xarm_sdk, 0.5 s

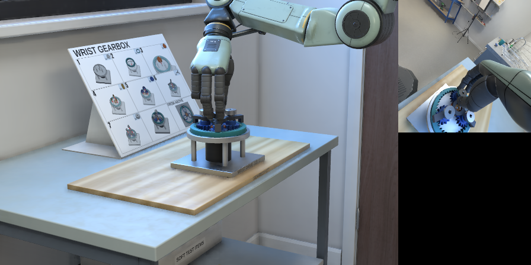R 457 148 147, -1 1 -100, -37 93 1, 21, tips 20 36 149, 31 76 150, 8 76 150, -13 49 79. Camera -422 1288 451, 62 -75 -24, -78 -63 -2
arm.set_servo_cartesian([457.4, 148.3, 147.4, 179.4, -0.1, -158.2])
arm.set_gripper_position(152)
arm.move_thumb(19.5, 36.2, 148.6)
arm.move_index(30.8, 75.9, 150.0)
arm.move_middle(7.7, 76.1, 149.8)
arm.move_ring(-13.3, 48.7, 79.4)

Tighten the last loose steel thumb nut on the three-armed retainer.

arm.set_servo_cartesian([456.6, 148.1, 146.9, 179.2, 0.3, -198.0])
arm.set_gripper_position(11)
arm.move_thumb(21.8, 57.1, 142.1)
arm.move_index(28.9, 64.3, 146.6)
arm.move_middle(7.7, 66.2, 146.0)
arm.move_ring(-13.3, 48.7, 76.4)
